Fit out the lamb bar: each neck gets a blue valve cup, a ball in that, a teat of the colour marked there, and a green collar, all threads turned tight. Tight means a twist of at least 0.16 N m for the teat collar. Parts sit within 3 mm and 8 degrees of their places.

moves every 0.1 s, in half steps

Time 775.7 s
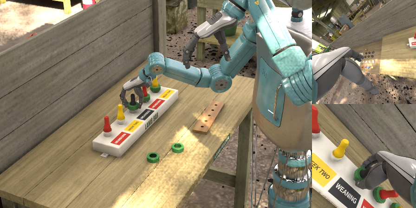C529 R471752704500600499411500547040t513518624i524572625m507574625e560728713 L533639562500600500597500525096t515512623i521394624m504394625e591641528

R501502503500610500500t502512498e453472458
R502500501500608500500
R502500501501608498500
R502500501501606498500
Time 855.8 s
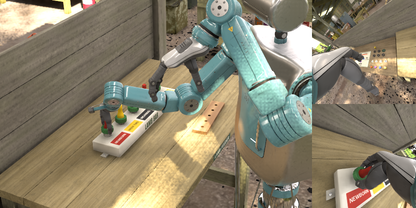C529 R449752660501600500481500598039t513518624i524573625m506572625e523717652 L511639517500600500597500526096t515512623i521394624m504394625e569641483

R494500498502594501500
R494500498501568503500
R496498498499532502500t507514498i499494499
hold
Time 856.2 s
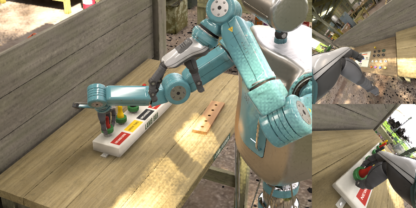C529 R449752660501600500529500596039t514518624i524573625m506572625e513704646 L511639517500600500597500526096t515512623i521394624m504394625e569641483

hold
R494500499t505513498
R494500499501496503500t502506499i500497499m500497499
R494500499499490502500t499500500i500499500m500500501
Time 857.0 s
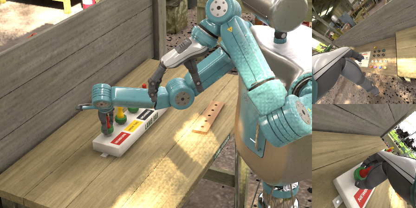C529 R448752660501600500510500600044t514517624i524576625m506575626e519712649 L511639517500600500597500526096t515512623i521394624m504394625e569641483

R500500500500390500500t500496500i500504500m501506499
R502500501500388500500t500498500
R500500500500388500500m500503500e554540588
R500500500500388500500
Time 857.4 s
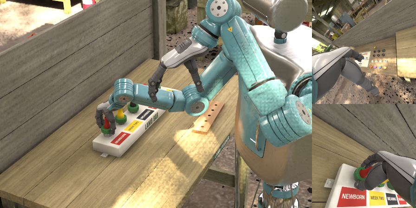C529 R448752659500600500427500569052t514513624i524580625m506581625e532726665 L511639517500600500597500526096t515512623i521394624m504394625e569641483

R499498502498388499500
R499498502498388499500
R499498502498388499500
R499500502498388499500
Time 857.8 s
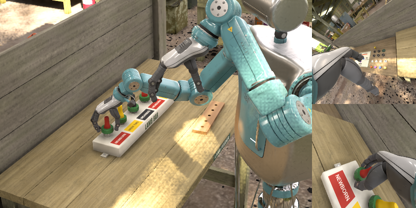C529 R448752659501600501400501502052t514513624i524580625m506581625e537725684 L511639517500600500597500526096t515512623i521394624m504394625e569641483

R498500504498390499500
R497498503498390499500
R497498503498390499500
R497498503496390498500
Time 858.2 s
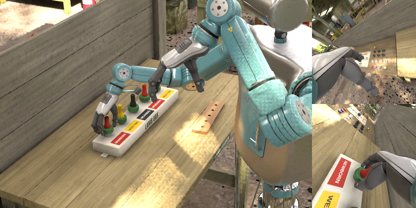C529 R448752659500600502438501421052t514513624i524580625m506581625e529714693 L511639517500600500597500526096t515512623i521394624m504394625e569641483

R497496503498396499500
R497496501498404499500
R500498500498430499500
R501498498499466502500
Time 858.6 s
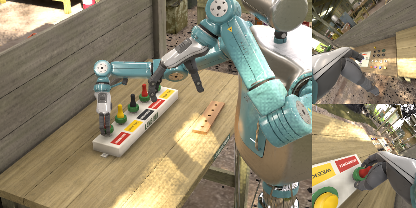C529 R448752659501600500501500400052t514513624i524580625m506581625e514700685 L511639517500600500597500526096t515512623i521394624m504394625e569641483

hold
hold
hold
hold
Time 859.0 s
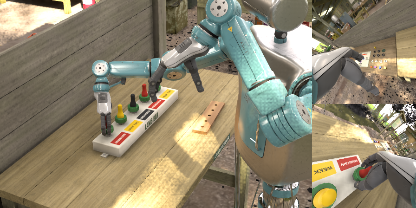C529 R448752660500600500505500400052t514513624i524580625m506581625e513699684 L511639517500600500597500526096t515512623i521394624m504394625e569641483

R499500502500504500500t501504500i500497500m501497500
R501500503500506500500t501506500i500495500m501495500
R502500501500506500500i500495500m500495500
R500500500500508500500t500505500i500495500m500495500
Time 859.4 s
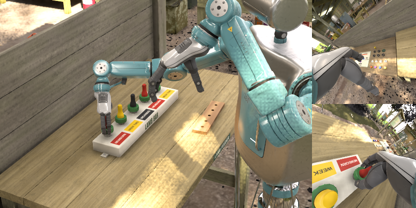C529 R448752660500600500502500400045t515517624i524576625m507577625e514700685 L511639517500600500597500526096t515512623i521394624m504394625e569641483

R500500500500516500500t500501500i500499500m500499500
R500500500500530500500t500505499i499498500m500498499
R499502502500562500500t501511498i499496499m500496498
R499502502500594500500t502513498i499494499m500494498
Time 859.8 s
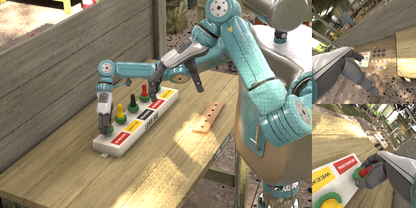C529 R448752660500600501476501403041t515519624i524575625m507575625e520706690 L511639517500600500597500526096t515512623i521394624m504394625e569641483

R500500500500608500500e578564531
R500500500498612499500t501513498i499492499m500493499
R499500497497614501500t501512498
R499500497499612502500
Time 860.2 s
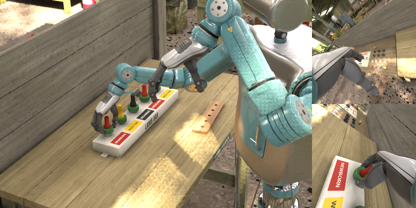C529 R448752660501600501418501442040t515520624i524574625m507575625e535718693 L511639517500600500597500526096t515512623i521394624m504394625e569641483

R500500500500612500500e520544439
R498500499500614500500
R498500499500614500500
R500500500500614500500
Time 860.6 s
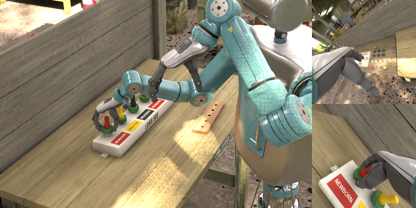C529 R448752660500600499405500531040t515519624i524574625m507574625e536726678 L511639517500600500597500526096t515512623i521394624m504394625e569641483

R500500500501614498500
R499500497503614499500
R499500497503612499500
R498500499501610498500t503514498i499494499
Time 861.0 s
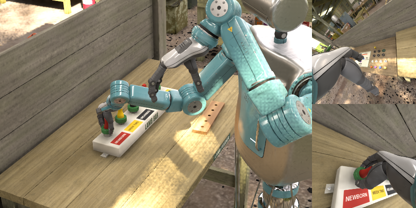C529 R448752660500600499460500592040t514519624i524573625m507574625e527721657 L511639517500600500597500526096t515512623i521394624m504394625e569641483

R498500499500604500500
R498500499502596501500
R501500498503570499500
R501500498501532498500
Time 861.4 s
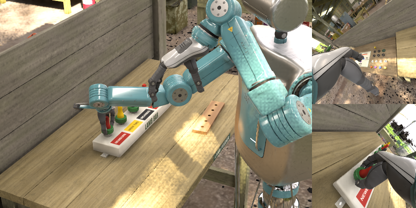C529 R448752660500600501526500597040t514519624i524574625m507574625e514705647 L511639517500600500597500526096t515512623i521394624m504394625e569641483

R500500500498508499500
hold
R498500499500500500500
hold
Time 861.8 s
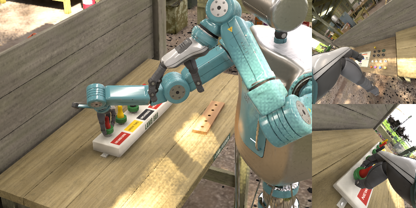C529 R448752660500600500530500596040t515519624i524574625m507574625e513703647 L511639517500600500597500526096t515512623i521394624m504394625e569641483

hold
R500500500500496500500t501507499i499497499m500497499
R500500500500488500500t501500500i500499500m500499500
R498500499500480500500t500499500i500501500m500501500
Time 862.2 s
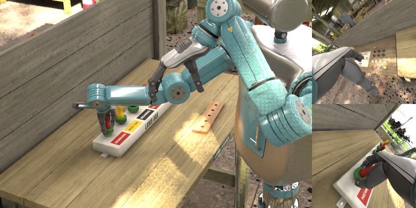C529 R448752660500600500526500597041t515518624i524575625m506575625e514705647 L511639517500600500597500526096t515512623i521394624m504394625e569641483

R498500499500468500500t500498500i500501500m500502500
R497500501500438500500t500498500i500502500m500502500e542562533
R500502500500406500500t500497500i500503500m500503500
R502502501500390500500t500496500i500505500m500504500
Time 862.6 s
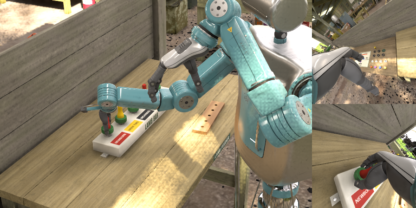C529 R448752660500600500482500598046t516516625i524577625m506577626e522717653 L511639517500600500597500526096t515512623i521394624m504394625e569641483

R502500501500388500500
R500498500500388500500e553538590
R500500500500388500500
R500500500500388500500
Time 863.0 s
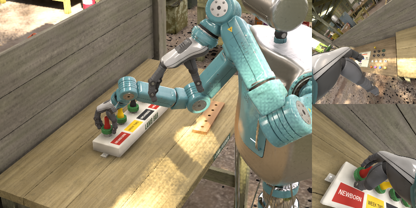C529 R448752659500600501415500552053t515513625i524580625m507580626e534726671 L511639517500600500597500526096t515512623i521394624m504394625e569641483

R499498502498388499500
R497498501498388499500
R497498501498388499500
R498498504498390499500
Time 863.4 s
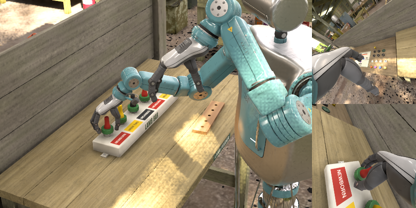C529 R448752659500600502404501471053t515513625i524581625m507581626e537722689 L511639517500600500597500526096t515512623i521394624m504394625e569641483

R498498506496390498500
R497498503496388498500
R497496503498390499500
R497496501497398501500
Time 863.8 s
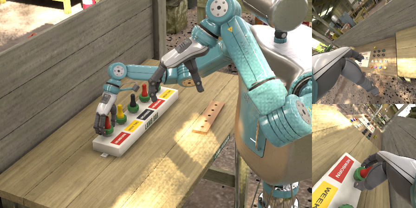C529 R448753660501600501447501415053t515513625i524581625m507581626e525710693 L511639517500600500597500526096t515512623i521394624m504394625e569641483

R498498499498406499500
R498498499500428500500
R500496500500464500500
hold
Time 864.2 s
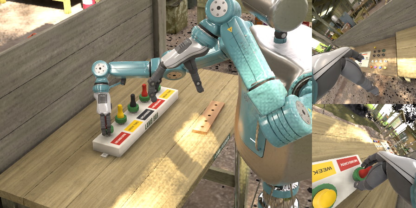C529 R448752659500600500505500400053t515513625i524581625m507581626e513698684 L511639516500600500597500526096t515512623i521394624m504394625e569641483

hold
hold
R498502499
Rt500504500i500497500m500497500
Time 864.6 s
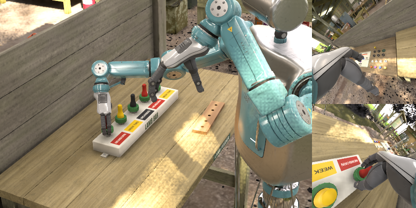C529 R448752660501600500505500400053t515513625i524581625m507581626e513698684 L511639517500600500597500526096t515512623i521394624m504394625e569641483

R500500500500504500500t500506500i500495500m500495500
R500500500500506500500t500506500i500495500m500495500
R500500500500506500500t500505500i500495500m500495500
R500500500499508502500t500501500i500499500m500499500
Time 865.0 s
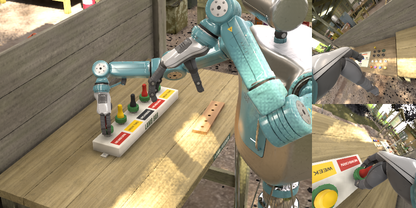C529 R448752660501600500502500400043t515517625i524575625m506575626e513699685 L511639517500600500597500526096t515512623i521394624m504394625e569641483

R500500500499516502500t500505499i499498500m500498499
R500500500500530500500t501511498i499496499m500496498
R500502500500562500500t502514498i499495499m500495498
R500502500500594500500e576566546
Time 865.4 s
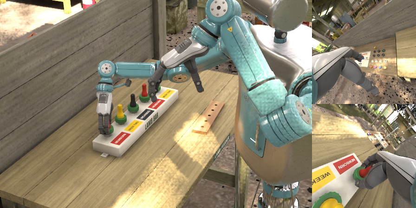C529 R448752660500600500476501403041t515518624i524574625m507574625e520706690 L511639517500600500597500526096t515512623i521394624m504394625e569641483

R502500501500608500500t502514498i500494499m500494499
R501500498500612500500
R501500498499614502500i499493499e553550494
R501500498499614502500
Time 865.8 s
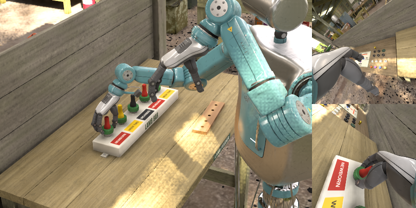C529 R448752660501600501419501442040t514519624i524574625m507574625e535718694 L511639517500600500597500526096t515512623i521394624m504394625e569641483

R499500497499614502500
R498500499500612500500
R498500499500612500500
R498500499502614501500
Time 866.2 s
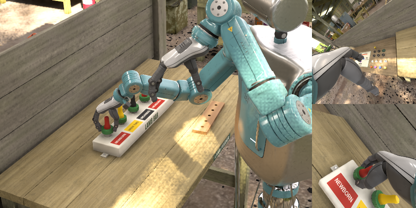C529 R448752660501600499402501521040t515519624i524574625m507574625e536725680 L511639517500600500597500526096t515512623i521394624m504394625e569641483

R499500497502614501500
R498500499503614499500
R498500499503614499500
R498500499503612499500
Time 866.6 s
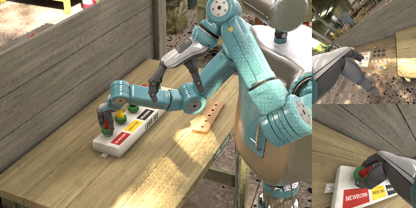C529 R448752660500600499460501592040t514518625i524573625m507573625e526721659 L511639517500600500597500526096t515512623i521394624m504394625e569641483

R498500499503604499500
R498500499501596498500
R498500499501570498500
R499500497503534499500
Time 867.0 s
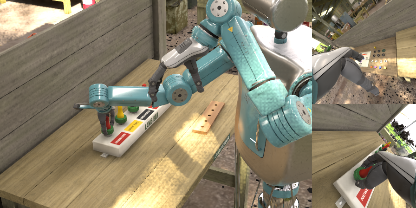C529 R448753660500600499526501597040t513518624i523573625m507574625e514705648 L511639517500600500597500526096t515512623i521394624m504394625e569641483

Rt505514497i500495499
hold
R500500500
hold
